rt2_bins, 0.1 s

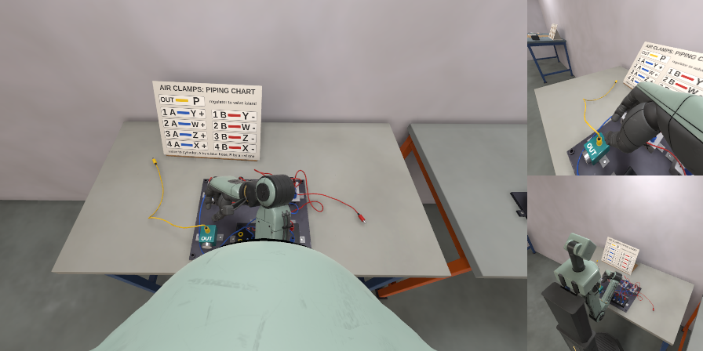R 409 154 166, -25 44 -86, 85 52 2, 12, tips 20 34 148, 21 78 150, 8 52 89, -13 49 80. Base. Head 0 56. Camera 101 0 811, 56 0 -83, 0 -100 0

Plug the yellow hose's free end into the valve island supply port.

0 128 128 128 128 128 128 227 128 127 129 127 130 129 128 128 128 128 128 128 128 128 128 128 128
